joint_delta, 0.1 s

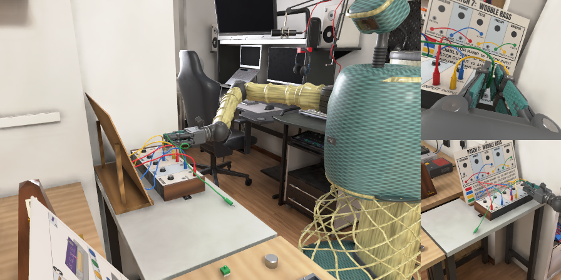R joints 91 52 76 121 -17 50 105, 834 -105 102, 94 35 0, 35 -94 0, 10. Torso joints 467. Base. Camera 846 1029 471, -15 -94 -31, -99 16 -1

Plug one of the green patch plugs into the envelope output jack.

R500500500500500500500495 B500500500
